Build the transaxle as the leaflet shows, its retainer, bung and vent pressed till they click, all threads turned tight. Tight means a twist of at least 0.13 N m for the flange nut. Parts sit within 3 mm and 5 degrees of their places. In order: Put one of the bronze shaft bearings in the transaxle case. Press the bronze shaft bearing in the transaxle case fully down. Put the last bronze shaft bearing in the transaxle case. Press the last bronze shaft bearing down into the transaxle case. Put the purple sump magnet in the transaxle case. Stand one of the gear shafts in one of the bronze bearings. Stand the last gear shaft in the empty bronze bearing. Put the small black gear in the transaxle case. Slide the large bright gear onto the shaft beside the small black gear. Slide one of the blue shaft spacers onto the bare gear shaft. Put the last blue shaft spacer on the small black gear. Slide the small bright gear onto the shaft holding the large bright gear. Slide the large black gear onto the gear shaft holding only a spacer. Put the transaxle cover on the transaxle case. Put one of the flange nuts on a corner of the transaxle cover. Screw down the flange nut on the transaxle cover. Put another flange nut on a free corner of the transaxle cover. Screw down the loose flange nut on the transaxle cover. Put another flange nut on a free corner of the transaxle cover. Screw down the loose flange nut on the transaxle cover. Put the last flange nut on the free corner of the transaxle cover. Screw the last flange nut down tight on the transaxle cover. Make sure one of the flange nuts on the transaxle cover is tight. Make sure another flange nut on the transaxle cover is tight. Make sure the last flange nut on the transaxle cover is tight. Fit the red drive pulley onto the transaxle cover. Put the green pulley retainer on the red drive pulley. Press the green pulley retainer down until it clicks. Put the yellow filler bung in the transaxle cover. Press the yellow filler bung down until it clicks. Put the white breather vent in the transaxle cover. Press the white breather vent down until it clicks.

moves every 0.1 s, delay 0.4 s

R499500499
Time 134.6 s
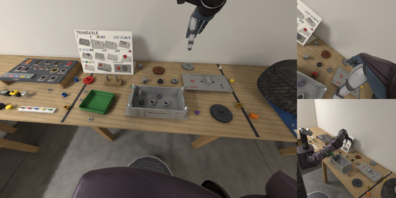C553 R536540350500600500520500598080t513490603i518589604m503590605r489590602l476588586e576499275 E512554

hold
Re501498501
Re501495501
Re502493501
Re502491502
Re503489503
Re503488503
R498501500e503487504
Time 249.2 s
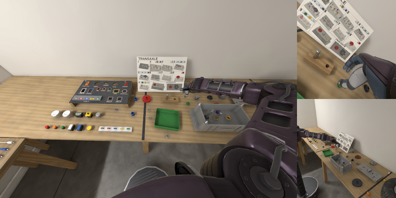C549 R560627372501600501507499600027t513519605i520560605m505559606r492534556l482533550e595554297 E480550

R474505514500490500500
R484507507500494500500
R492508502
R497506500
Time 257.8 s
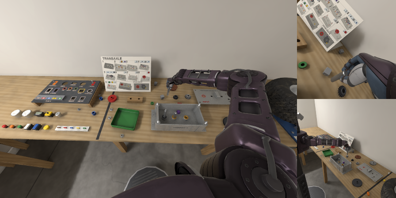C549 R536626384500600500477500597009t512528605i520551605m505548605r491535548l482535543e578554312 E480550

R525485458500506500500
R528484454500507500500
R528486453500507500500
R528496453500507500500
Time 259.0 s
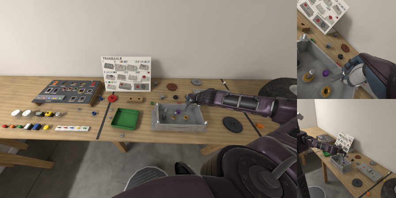C549 R562625344500600500499500600009t512528605i520551605m505548605r491535548l482535543e605552278 E480550

R499504500
R499502500
hold
hold
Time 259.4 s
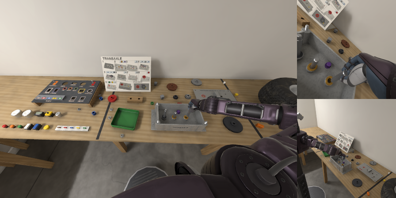C549 R565630339500600500502500600009t512528605i520551605m505548605r491535548l482535543e607552274 E480550

hold
hold
hold
R498499501
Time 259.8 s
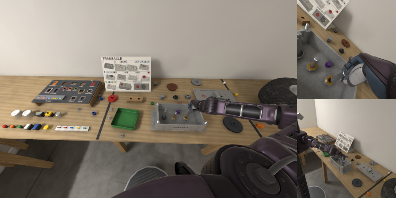C549 R565631339500600500502500600009t512528605i520551605m505548605r491535548l482535543e607552275 E480550

hold
hold
hold
hold
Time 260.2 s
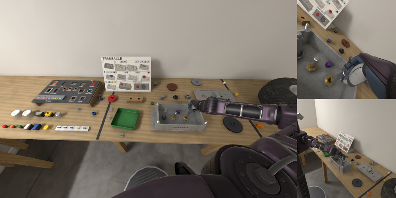C549 R565631339500600500502500600009t512528605i520551605m505548605r491535548l482535543e607552275 E480550

hold
hold
R499505500
R498510500
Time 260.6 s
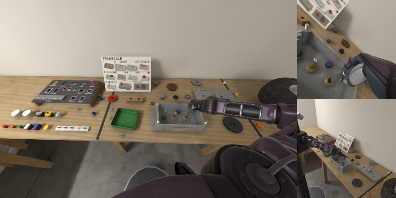C549 R565631339500600500502500600009t512528605i520551605m505548605r491535548l482535543e607552275 E480550

R498511500
R498509500
R499507499
R499504499
hold
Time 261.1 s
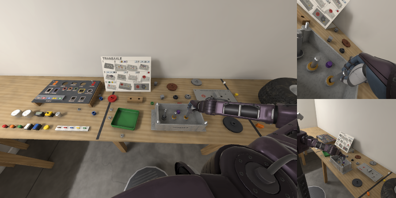C549 R565633339500600500502500600009t512528605i520551605m505548605r491535548l482535543e606553276 E480550

R499500500
hold
hold
R499504499
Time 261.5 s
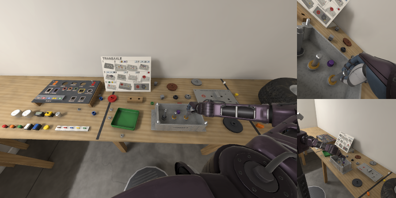C549 R565636339500600500502500600009t512528605i520551605m505548605r491535548l482535543e605553278 E480550

R499509499
R499509500
R499506500
hold
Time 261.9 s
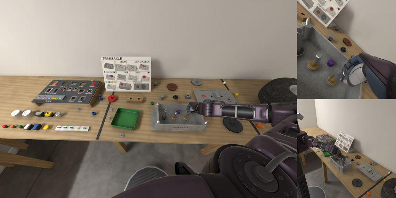C549 R565637339500600500502500600009t512528605i520551605m505548605r491535548l482535543e605553278 E480550

hold
hold
Rt501504499i500497499m500499500
Rt500501500i500499500m500499500
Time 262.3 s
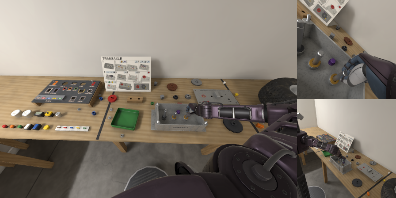C549 R565640339500600500502500600009t512528605i520551605m505548605r491535548l482535543e604554280 E480550

Rt500498500i500502500m500502500
Rt500496500i500504500m500504500
Rt500495500i500506500m500507500r500500501l500500501
Ri500504500m500506500l500499503
Rt500498500i500501500r500499505
Rr500500504l501498503
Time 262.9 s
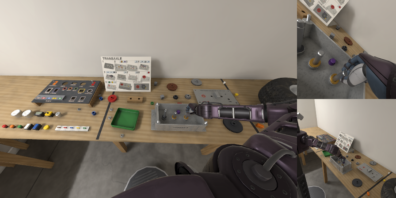C549 R565640339500600500502500600011t512527605i520552606m505549606r491535548l482535543e604554281 E480550

R499495500l501499503
R499486500r500500502l501499502
R499479499
R499476499l500500502
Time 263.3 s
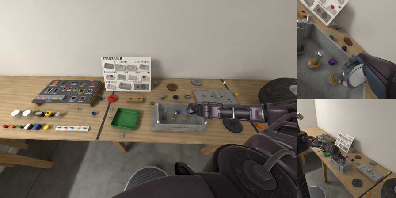C549 R565640339500600500502500600021t512522605i520557605m505556606r491535550l481534546e604554281 E480550

R499477499r500500501
R499482500
R499489500
Rr500499501
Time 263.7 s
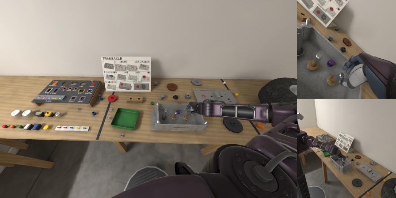C549 R565635339500600500502500600021t512522605i520556605m505556606r491535553l482533548e606553278 E480550

hold
hold
hold
hold
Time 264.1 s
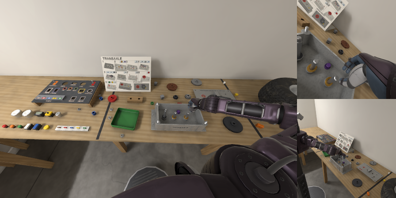C549 R565627339500600500502500600021t512522605i520556605m505556606r491535554l482533550e607551274 E480550

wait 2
R497502511500502500500t500489500i500511500m500511500
R496505525500504500500
R494509539500505499500
R492512548500506499500
R491513553500508500500e474505546
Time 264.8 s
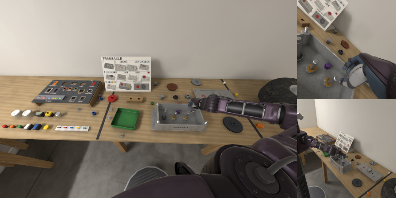C549 R565627340500600500502500600022t512522605i520556605m505557606r491534555l482533550e607551274 E480550

R491513555500508500500
R492513554501507500500
R492517552500507500500
R493517549500507499500
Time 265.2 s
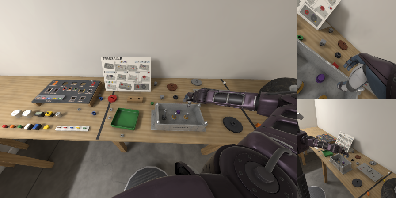C549 R562632357500600500510500599042t512512605i520567605m505567606r491534555l482533550e601554287 E480550

R493516544501507499500
R494514536501505500500
R496513526501504500500
R498511515
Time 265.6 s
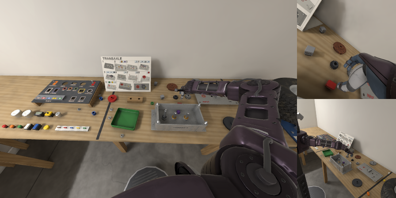C549 R559639379500600499521501598043t512512605i520567605m505567606r491534555l482533550e587558305 E480550

R499509506
R500506501
R500504499
hold
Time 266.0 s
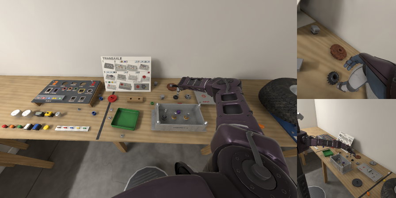C549 R557645393500600499528501596043t512512605i520567605m505567606r491534555l482533550e571565315 E480550

hold
hold
hold
R500499498
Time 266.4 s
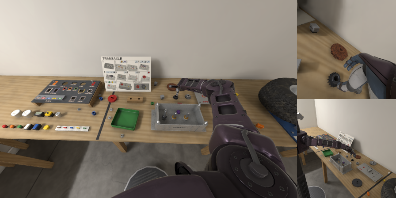C549 R557648394500600499528501596043t512512605i520567605m505567606r491534555l482533550e567568317 E480550

R500499497
hold
hold
hold
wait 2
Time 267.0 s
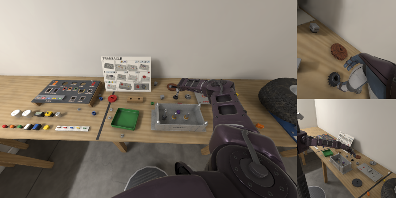C549 R558648394500600500528500596043t512512605i520567605m505567606r491534555l482533550e567568316 E480550

hold
R499507499
R499515499
R499519498
R499518499
R500515498
R499510498
R499506499
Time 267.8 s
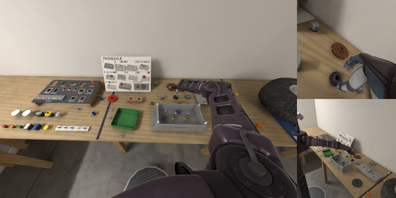C549 R558651394500600499528501596043t512512605i520567605m505567606r491534555l482533550e566570317 E480550

R499503499
R500501499
hold
hold
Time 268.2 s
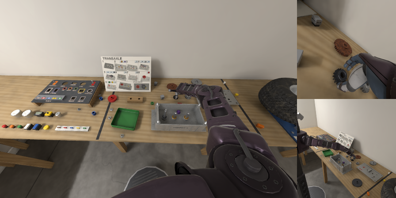C549 R558658394500600499528501596043t512512605i520567605m505567606r491534555l482533550e562575317 E480550

hold
Rt501506500i500495500m500495500
hold
Rt500506500i500495500m500495500
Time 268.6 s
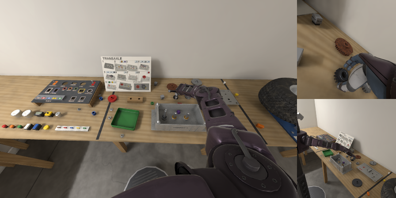C549 R558659394500600500528500596043t512512605i520567605m505567606r491534555l482533550e560577317 E480550

Rt500505500i500495500m500494500
Rt500505500i500495500m500495500
Rt500505500i500495500m500494500
Rt500501500i500494500m500499500
Rt500503499i500499500m500498499
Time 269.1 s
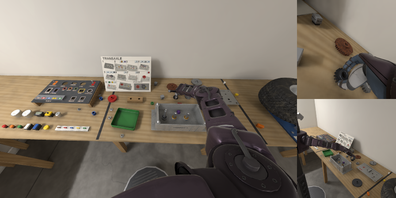C549 R558659394500600500528500596033t513517605i520562605m505563606r491534555l482533550e560577317 E480550

Rt501511497i499496499m500495498r500500499l500500499
Rt502520495i499493498m500492497r500500497l501500498
Rt502523493i498490497m500489496
Rl501500498
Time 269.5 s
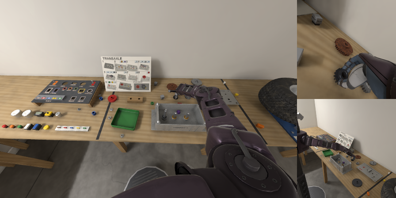C549 R558659394500600500528500596026t512519605i520557606m505559606r491534555l482533550e560577317 E480550

Rt502522493i498489497m500487495r500500498l501500498
Rr500500498
Rr500500498l500500498
Rm500490496r500500498l500500498
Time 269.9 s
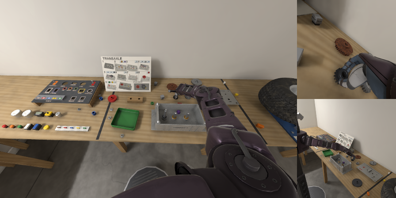C549 R558659394500600500528500596024t513521605i520557606m505559606r492534553l482533548e560577317 E480550

hold
Rm500492497r500501498l500501498
hold
hold
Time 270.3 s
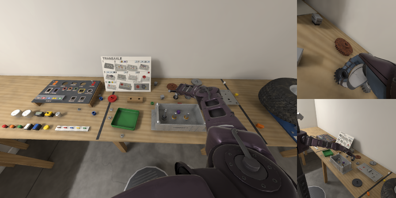C549 R558659394500600500528500596023t512521604i520557606m505556605r492534550l482533546e560577317 E480550

R499498498
R499497498r500501499l500501499
R499495499
R500489499e505489502
R500479498
R498467494500499500500
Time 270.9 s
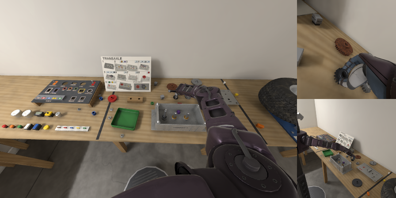C549 R558659394500600500528500596023t512521604i520557606m505556605r492535548l482534544e560576317 E480550

R494456487500497500500
R487456476500494500500
R480464465500491500500
R475471457500489500500
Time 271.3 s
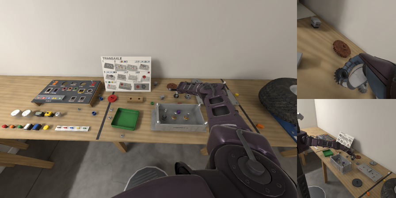C549 R558653394500600500528500596023t512521604i520557606m505556605r492535548l482535543e563572317 E480550

R472475454499487500500
R472477455499487500500e522487482
R472477454499487500500e519489483
R473478454499487500500e517491484
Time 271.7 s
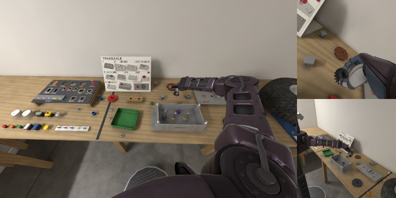C549 R552637383500600500518500598023t512521604i520557606m505557605r492535548l482535543e578559312 E480550

R473478454499487500500
R473478456499488500500
R475479459499489500500
R478485465500490500500
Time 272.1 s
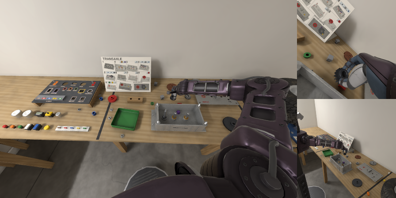C549 R541628364501600500500500600023t512521604i520557606m505557605r492535548l482535543e588554304 E480550

R482493471500492500500
R488501481499494500500
R494507491
R498509497
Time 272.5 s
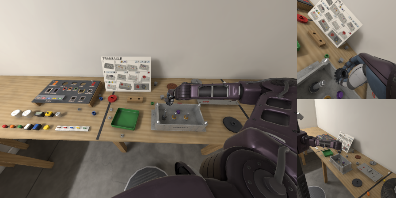C549 R530618347501600500484500599023t512521604i520557606m505557605r492535548l482535543e593552299 E480550

R499506499
R499503499
hold
Rt503521493i499488496m500492498r499501499
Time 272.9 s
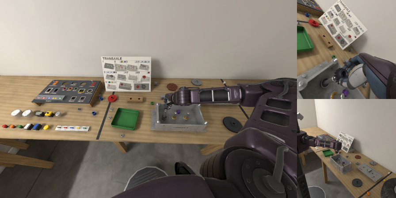C549 R527619340501600500477500597023t512521604i520557606m505557605r492535548l482535543e593553299 E480550

hold
hold
hold
hold
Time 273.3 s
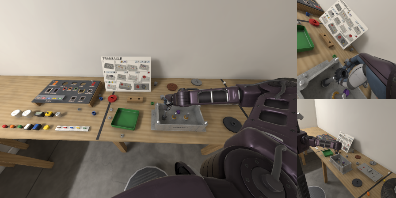C549 R526621340501600500477501597023t512521604i520557606m505557605r492535548l482535543e593553299 E480550

R499500500
hold
R498500500
hold
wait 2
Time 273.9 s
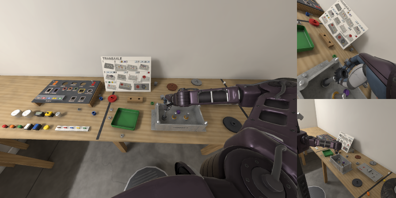C549 R526621340501600500477501597023t512522604i521557605m505557606r491536547l482535543e593553299 E480550

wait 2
R500505498501500499500
R500510497503500499500
R499511498
R499508499
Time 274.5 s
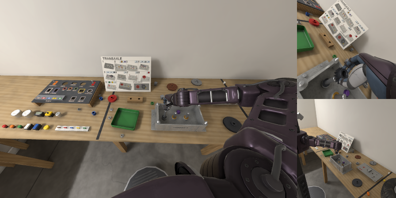C549 R526621340501600500477501597023t512522604i521557605m505557606r491536547l482535543e593553299 E480550

R499506499t504521494i498487496
R499504499
R499502499
hold
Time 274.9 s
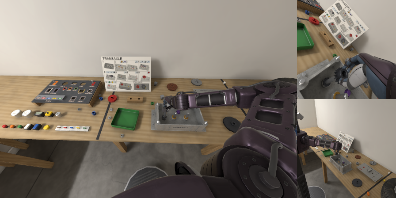C549 R526625340501600502477498597023t512522604i521557605m505557606r491536547l482535543e592555300 E480550

hold
R499508499e496499504
R499517499e493504506
R499521500
